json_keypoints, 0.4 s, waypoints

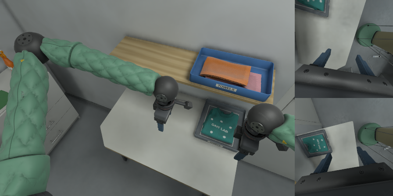R 574 -255 404, 0 0 -100, -100 0 0, 79. L 573 46 404, 0 0 -100, -100 0 0, 79. Base. Camera 210 -90 1072, 53 31 -79, 42 -90 -7
{"right": {"points": [574.0, -254.7, 523.7, 623.1, -254.7, 403.5, 524.1, -254.5, 403.8]}, "left": {"points": [573.0, 46.4, 523.5, 523.4, 46.3, 403.6, 622.4, 46.1, 403.5]}, "base": [0.0, 0.0, 0.000]}

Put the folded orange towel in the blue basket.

{"right": {"points": [575.9, -255.1, 521.8, 625.0, -255.1, 401.6, 526.0, -254.8, 402.0]}, "left": {"points": [574.2, 46.2, 523.4, 524.6, 46.2, 403.4, 623.5, 45.9, 403.3]}}
